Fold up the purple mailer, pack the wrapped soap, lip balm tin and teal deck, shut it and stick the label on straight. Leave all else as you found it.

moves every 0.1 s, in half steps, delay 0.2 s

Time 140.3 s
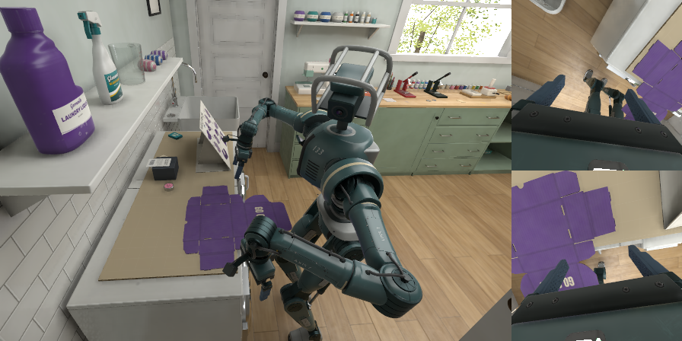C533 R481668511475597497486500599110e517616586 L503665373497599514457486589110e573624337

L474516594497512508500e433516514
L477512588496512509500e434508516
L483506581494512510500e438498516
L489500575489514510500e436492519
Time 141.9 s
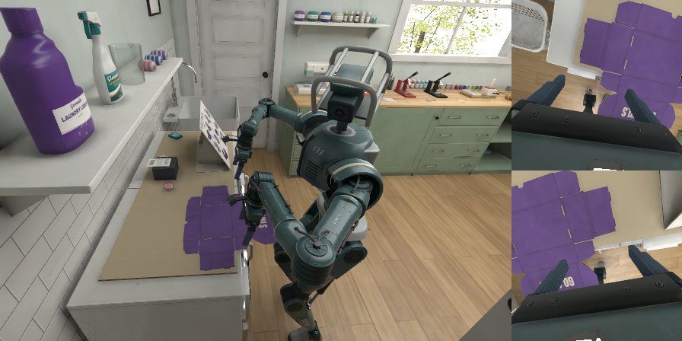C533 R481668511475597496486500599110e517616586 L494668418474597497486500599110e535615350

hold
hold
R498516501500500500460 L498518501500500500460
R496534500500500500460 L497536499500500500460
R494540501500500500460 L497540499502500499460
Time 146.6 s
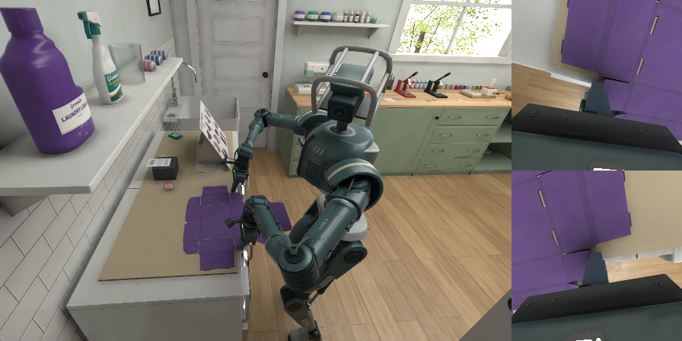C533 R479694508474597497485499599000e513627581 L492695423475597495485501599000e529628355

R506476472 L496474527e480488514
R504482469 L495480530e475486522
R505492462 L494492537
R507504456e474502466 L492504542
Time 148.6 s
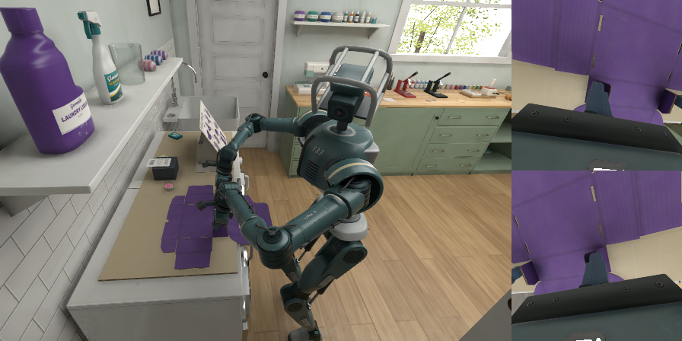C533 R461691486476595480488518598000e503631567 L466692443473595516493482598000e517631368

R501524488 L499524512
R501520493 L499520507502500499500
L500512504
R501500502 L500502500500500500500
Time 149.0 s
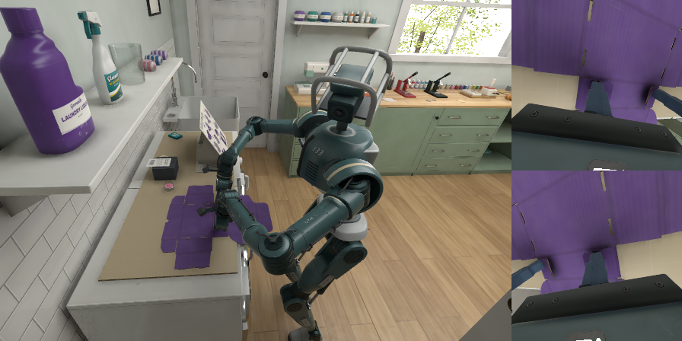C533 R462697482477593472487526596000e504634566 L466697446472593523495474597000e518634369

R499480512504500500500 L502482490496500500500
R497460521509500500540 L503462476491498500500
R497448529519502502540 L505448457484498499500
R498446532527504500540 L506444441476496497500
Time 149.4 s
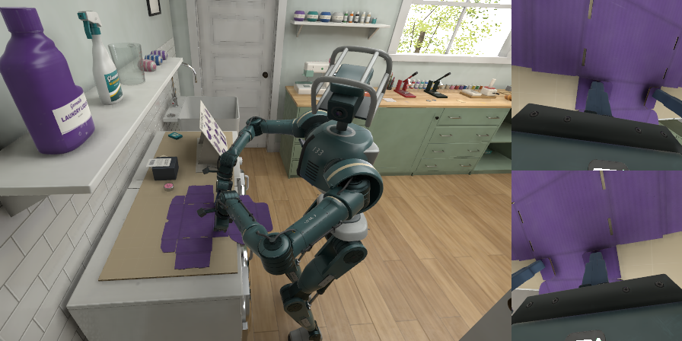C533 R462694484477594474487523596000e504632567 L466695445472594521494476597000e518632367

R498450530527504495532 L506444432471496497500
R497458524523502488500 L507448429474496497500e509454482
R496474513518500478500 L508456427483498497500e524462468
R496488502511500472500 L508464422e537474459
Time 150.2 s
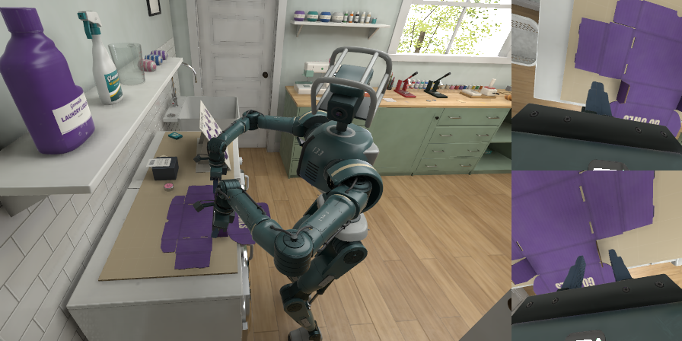C533 R460679491500600500491500600044e497622556 L469674414474597498491499600000e529617354

R495498496502500468500
R497498495502500472500
R498502496503500483500
R502506499
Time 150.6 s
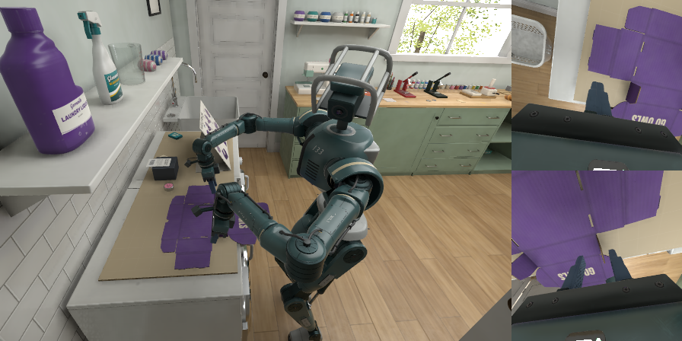C533 R459680490524597502491500600044e494623546 L469673409474597498491500600000e531617352

R503506501500500500500
hold
hold
hold
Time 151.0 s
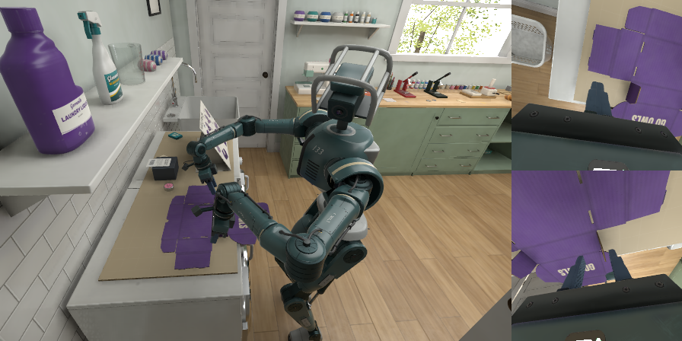C533 R460680490529596503491500600044e494624545 L469673410474597498491500600000e531617352

R513534507500498500478 L535502498
R524566512500498500460 L563506495
R522556509500498500460 L545504495
R511530504500500500466
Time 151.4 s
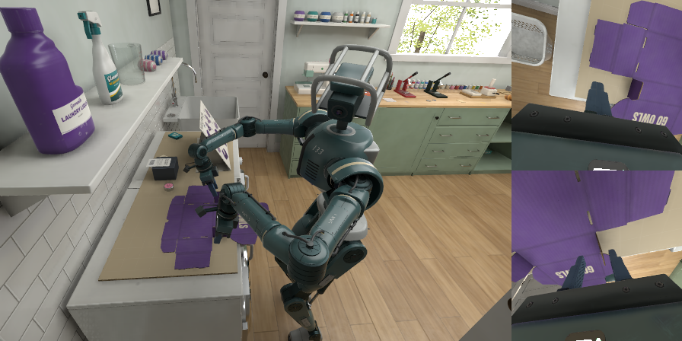C533 R462688491529596503490500599034e495628547 L476674409474597498491500600000e535617350

R503514501
hold
L501500502
hold
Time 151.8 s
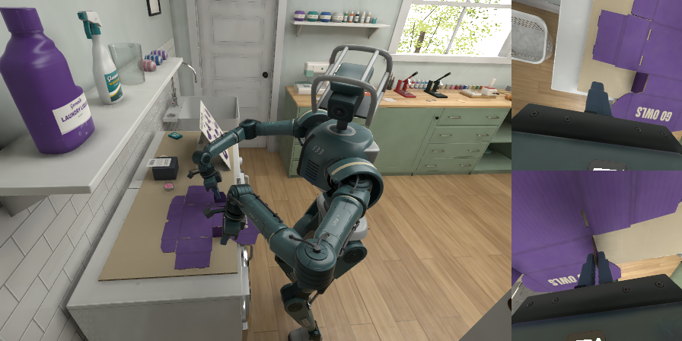C533 R464692491529596503490500599003e495630548 L478674409474597498491500600000e536617349

hold
hold
R481500494508476503500
R460500487516454505500
R455502478519448506500
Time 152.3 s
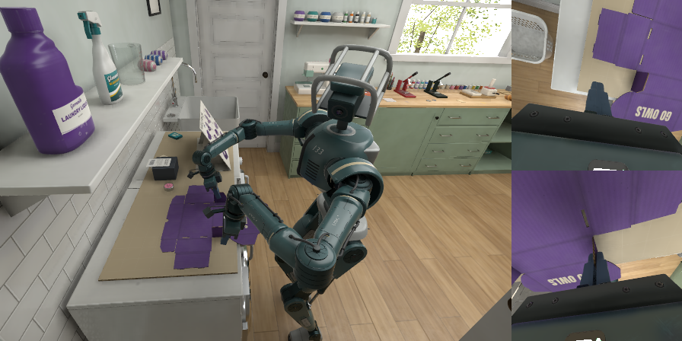C533 R463692491529596504487499599002e494629545 L478674409474597498491500600000e536618349

R458502474518448509500
R461502473517448512500
R463504472515448512500
R465504466514448515500
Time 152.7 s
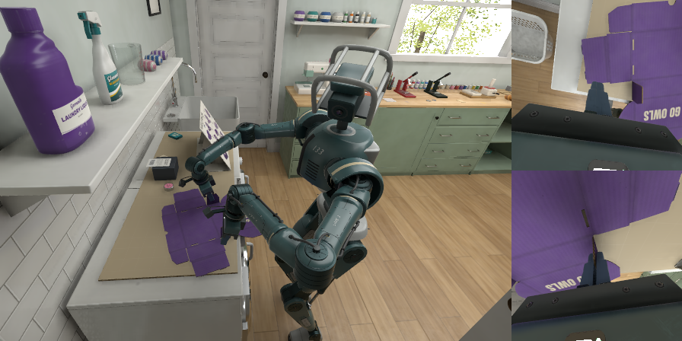C533 R454692486518594527450485586002e492627526 L478674409474597498491500600000e536617349

R469504462513448516500e503486453
R473504460511446517500
R477506460509448518500
R481506458507448519500
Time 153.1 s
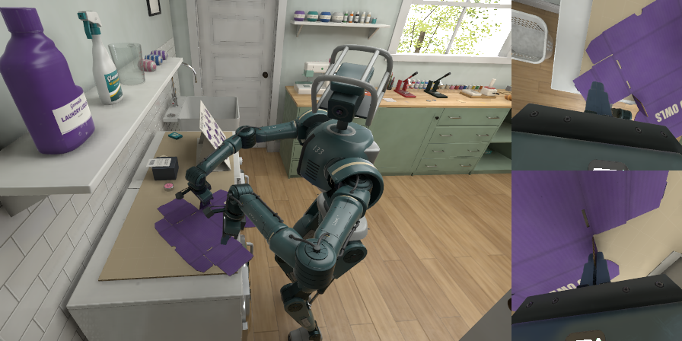C533 R447692479495591541423470557002e493624515 L478674409474597498491500600000e536617349

R482506455505448518500
R484506454502448517500
R488506454499448516500
R490504454498446510500e496488511
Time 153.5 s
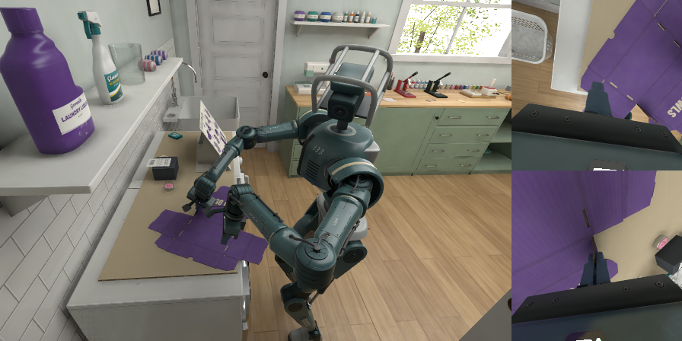C533 R443692469467586539412456521002e493623513 L478674409474597498491500600000e536617349

R490504454498444505500e496484511
R488504454496446502500
R491502455497446499500
R493502454497444499500
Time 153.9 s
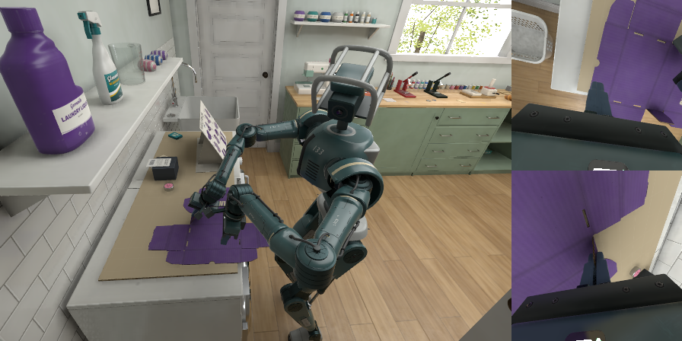C533 R440692459447583521415450483002e493621515 L478674409474597498491500600000e536618349

R493502454497444499500
R493502459497444499500
R493502461497444499500
R491500464497444499500e498500519
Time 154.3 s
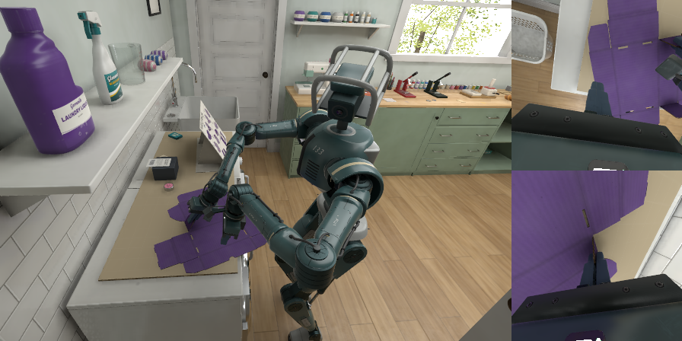C533 R438693449444583497429451450002e492621519 L478674409474597498491500600000e536618349

R488500468498446501500e499500516
R486500471498446501500e500504513
R486500476498444501500
R481500480498444501500
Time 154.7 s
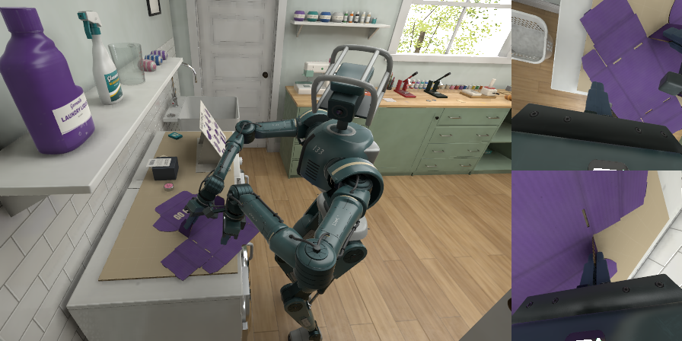C533 R436693442451583474456450425002e492621522 L478674409474597498491500600000e536618349

R477498485500444500500
R471498488501446502500
R470500490502450504500
R480500492513466503500
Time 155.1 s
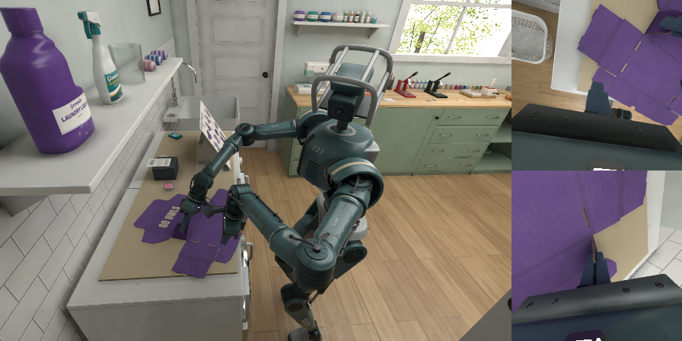C533 R432693438467583456490450414002e493628521 L478674409474597498491500600000e536617349

R495498491526486503522
R501496493521496503500
R499498498510500502500
hold
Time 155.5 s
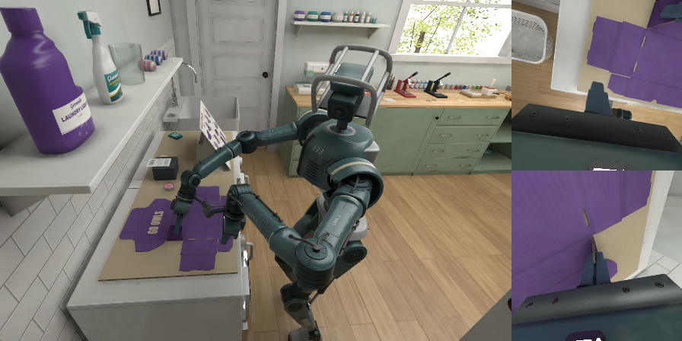C533 R429692436475588460509461408008e495628510 L478674409474597498491500600000e536617349

hold
hold
R501498502
R509468513
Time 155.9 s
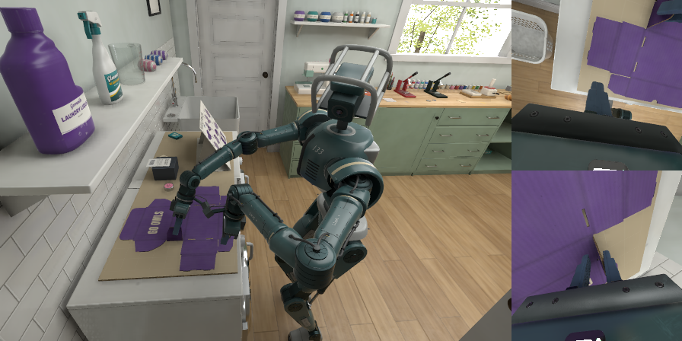C533 R429692436475589462509463408024e495628509 L478674409474597498491500600000e536617349

R521434528e481450568
R518444527e489452557
R508478512e497480521
hold
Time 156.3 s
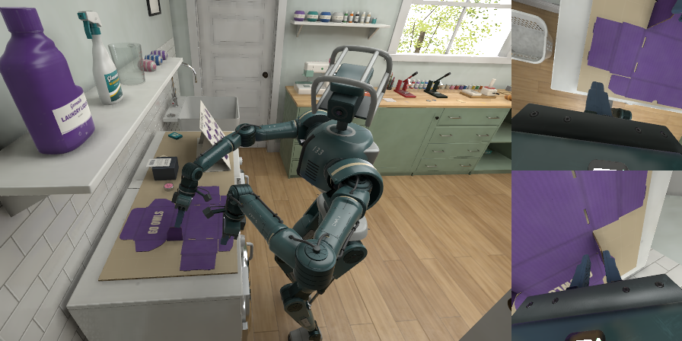C533 R431683440474589462509463408024e492620519 L478674409474597498491500600000e536617349

R501502497
hold
hold
hold
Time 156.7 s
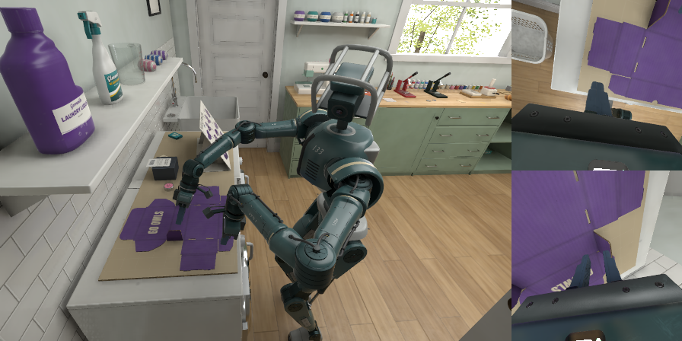C533 R432683440474589462508463408024e492620519 L478674409474597498491500600000e536617349

R510494520497530490476
R522488538494562479500
R526486547494572474500
R528488546495572473500e500470536
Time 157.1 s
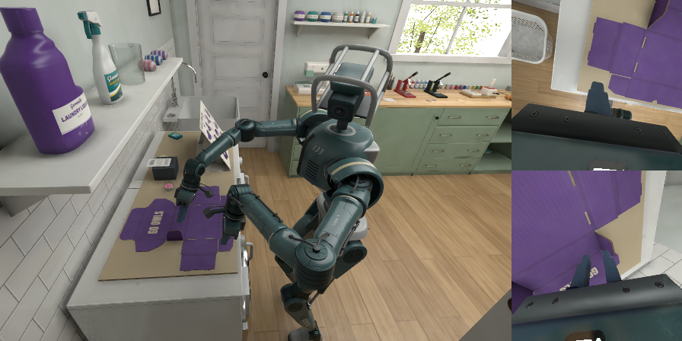C533 R434681444473590466484461409015e491617524 L478674409474597498491500600000e536617349

R528490546495572473500e502468530 Le502502499
R528490546493572472500e501474529
R530490545493572472500e502476526
R530486545494572474500
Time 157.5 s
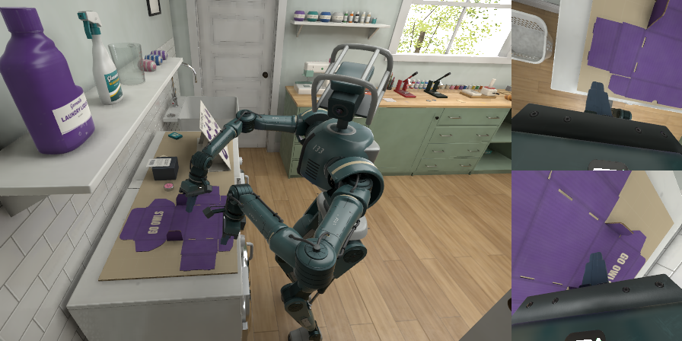C533 R440679455475594476432465435000e492611532 L478674409475597498491500600000e536618349

R531490547494572474500
R530492550493572477500
R531496556491574482500
R532500562491576487500e515482560
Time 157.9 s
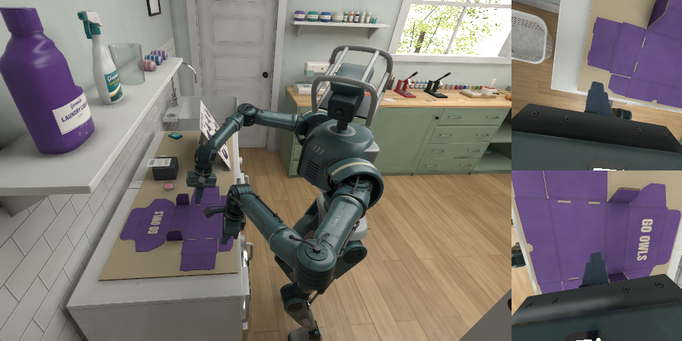C533 R447676465481597483404478484000e493607540 L478674409474597498491500600000e536618349

R533506569488576490500e519480564
R534510572487576493500e523484567
R535510574488576495500
R535510574489576496500
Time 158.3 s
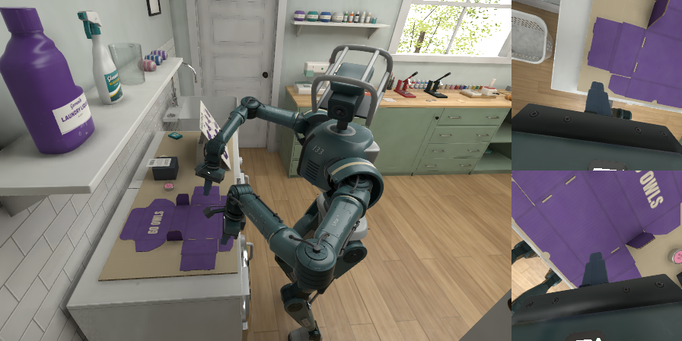C533 R454677481479597486410486542000e497603554 L478674409474597498491500600000e536618349

R535510574490576494500
R534510575488576495500e533496557 L501506502
R534512575489576496500 L499534512
R534520572491572496500 L497566524
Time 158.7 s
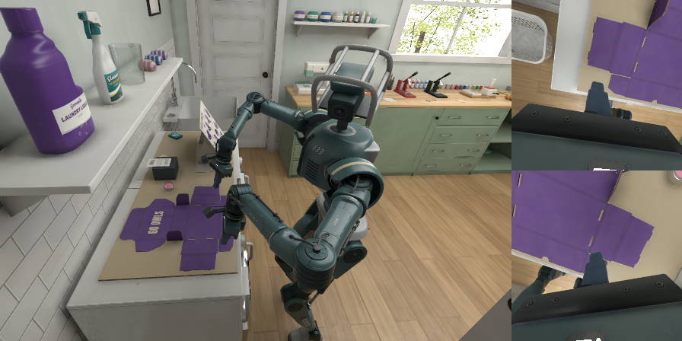C533 R462679497474596492449494586000e504602568 L478674409474597498491500600000e536618349

R525550554491554496500 L495580530
R515576533494534496500 L497578529e477530521
R507558514499518498500 L497550517e485516514
R502524504 L500522504
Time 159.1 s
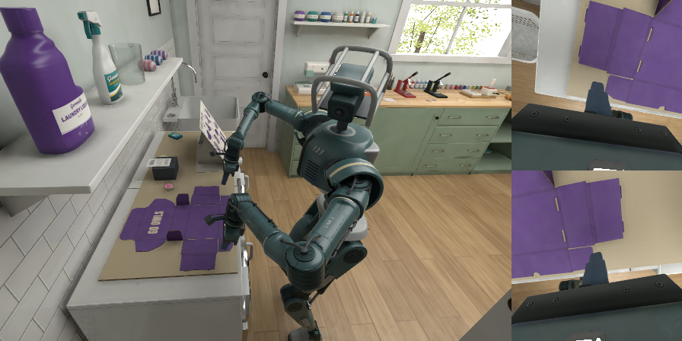C533 R468689510474597497488500599000e509607576 L478690415475597498491500600000e531625353

R500506500500500500500
R500500500
hold
hold
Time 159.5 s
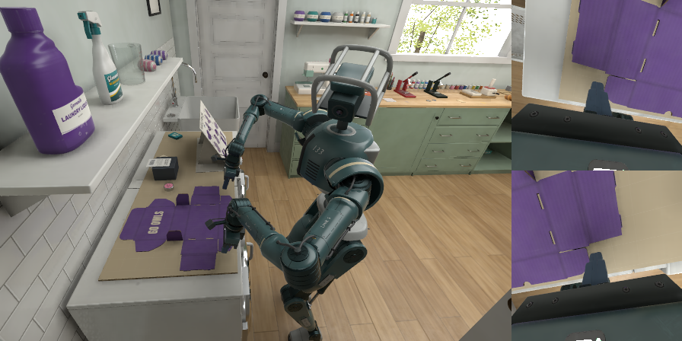C533 R468693510474597497491500600000e508609576 L478693416474597498491500600000e530626354

R498520496 L494520501
R498538492500502500500 L488538504500502500500
R499532494 L490534503
R499516498 L496520500
R500508500 L500514500
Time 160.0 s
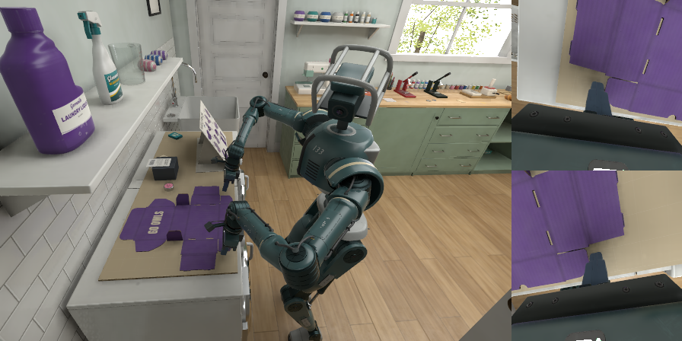C533 R468698509474597498491500600000e506612574 L476698416475597498492500600000e529628355

R500508500 L501514502
L501516502
hold
R498502501
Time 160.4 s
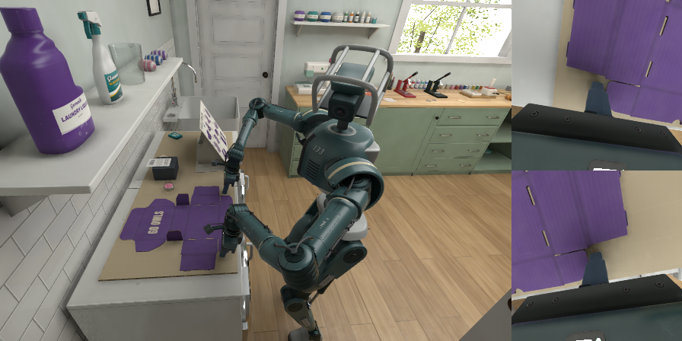C533 R468700509474597498491500600000e506613574 L476699416474596498492500600000e529629355

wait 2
R499502498 L501510502
L502504504
R498502492 L500502509
R500502487 L498502514
R501502484 L499502516
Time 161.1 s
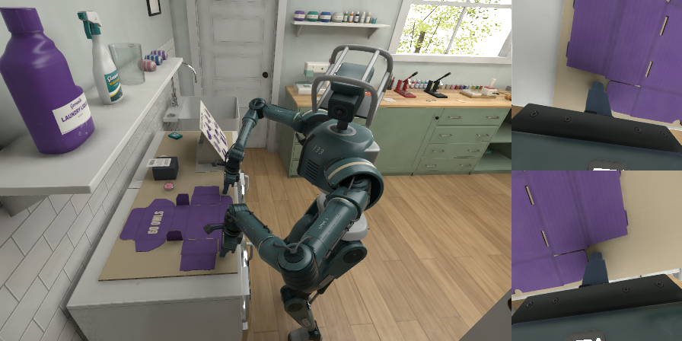C533 R468700509474597498491500600000e506613573 L476699416474597498492500600000e529629356

R502502486 L499502516
R500502491
R500500491 L498500510
R500488491 L499490512
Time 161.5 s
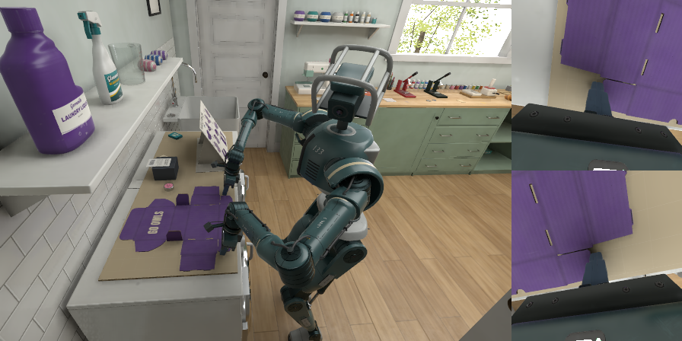C533 R468700507474597499492499600000e505613572 L476699418474597497491501600000e527629357

R501474488 L498476514
R503466483 L499464516
R503466479 L499464521
R503468476 L499468525
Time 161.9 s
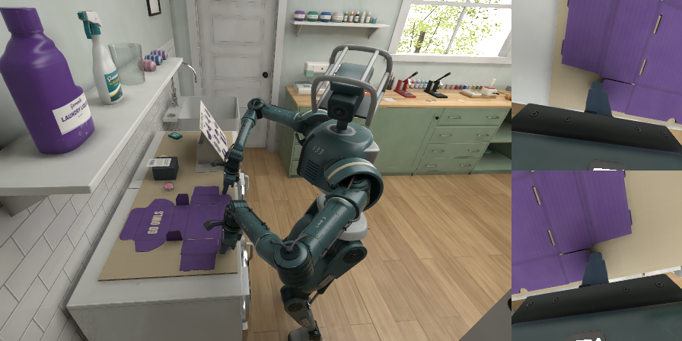C533 R468696506474597499492499600000e505611572 L475696419475597497491501600000e527628357

R504472473 L498472528
R504476469 L499476530
R503482467e488484477 L499482534
R505496462e484494472 L498494541
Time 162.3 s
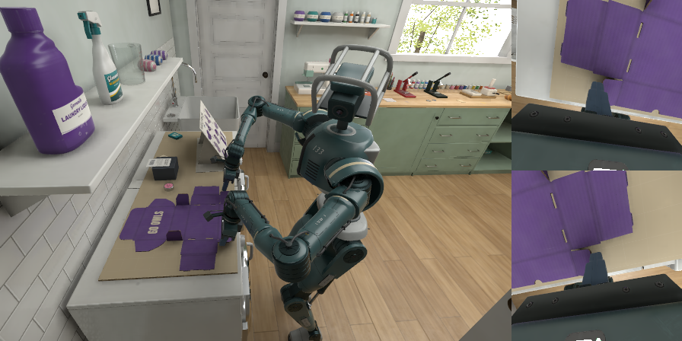C533 R468689502474596499492499600000e504608570 L475689423474597497491501600000e524625359

R503504458e481502467 L495504543
R502504459 L496504540
R502502461497500499500 L497502538503500501500e480500523
R503506462486498498500 L497504538514502502500
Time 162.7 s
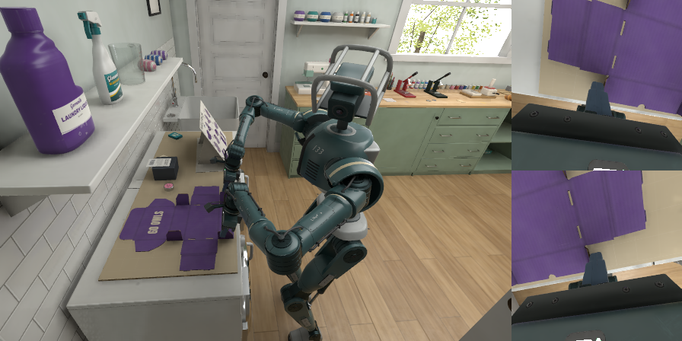C533 R469688494474597498492500600000e500607563 L475688431474597498492500600000e519626365

R502512465475498499500 L497512538526504503500
R502518468472498498500 L497520533529504503500
R501524470472496498500 L497524529526504503500
R500526478479496499500 L497528521521504501500
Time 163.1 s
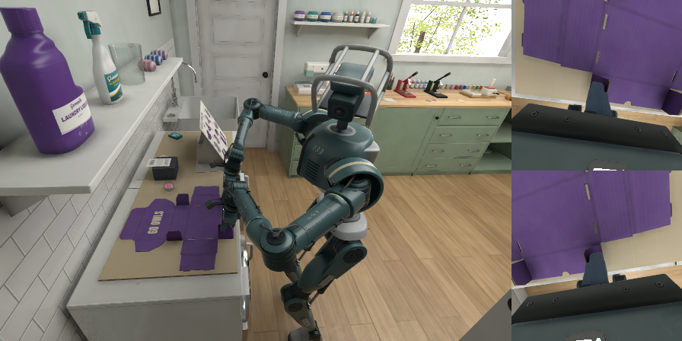C533 R470690486475596486491512599000e500611563 L474690440473596511494487599000e520630365

R501528484488498499500 L497528517512502501500
R501524488 L498524510505500502500
R501520493 L499520507
R501512497
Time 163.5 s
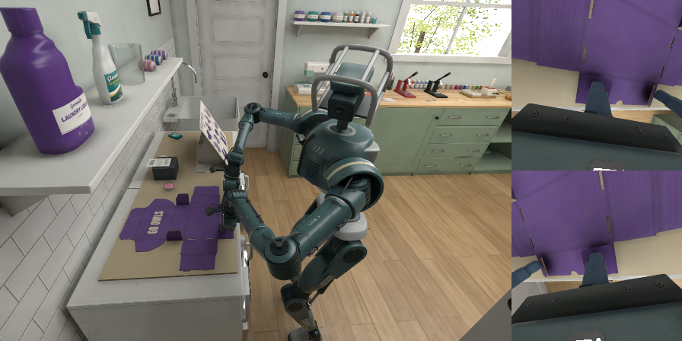C533 R470696481477593473489525596000e500617564 L473695444472593523496475597000e521634365

R501502502 L502500499499500498500
R499480512503500501500 L502480490496500497500
R498458523509502500540 L502458477490500498540
R498444541521504501500e505448506 L502432463475500499540e487448500
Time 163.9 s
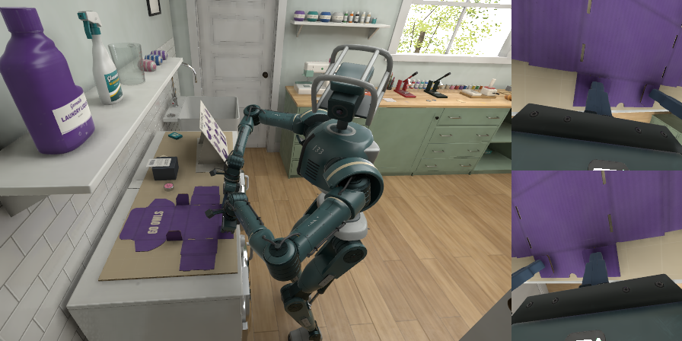C533 R470697481477593473488525596000e500617565 L474696444473593523496475597000e521634364

R499438555530504502500 L500420460461506498540e472436516
R509446549528504511500 L486440487465530498540e468452530
R522460534522504520500 L472472516479556497540e472470532
R533480512513504529500 L467492532489568496540
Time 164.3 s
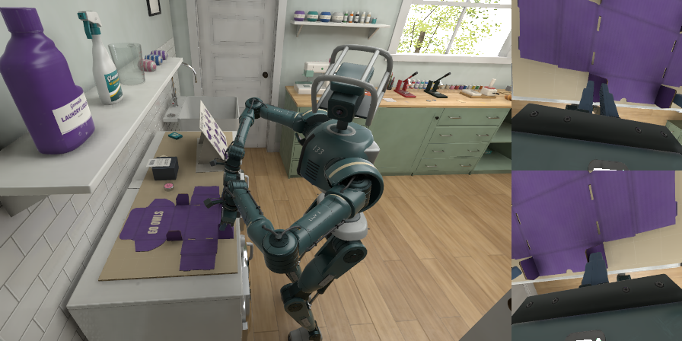C533 R470684490474596489491509599000e502606566 L473682437474597505500495600022e517623367

R539498493503502532500 L468500539495570496540
R526506489499500521500 L466506540498570496532
R506506495 L464510540499572498500
R497504499 L464516539500572500500
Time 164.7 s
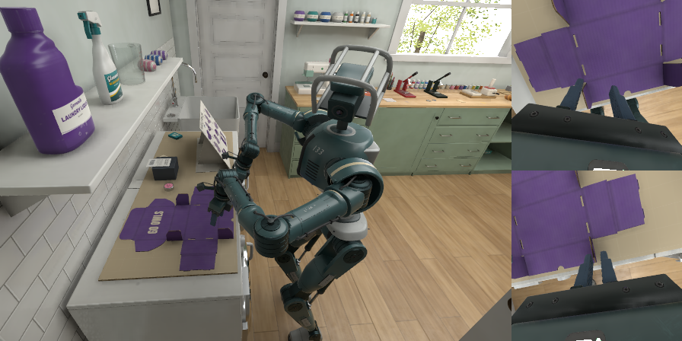C533 R477681492454589496492500600025e501604564 L466680444481598510550501587058e512622374

L463524537503570501500
L460530536505570502500e483520542
L462538535505570502500e482520549
L466554531506560504500
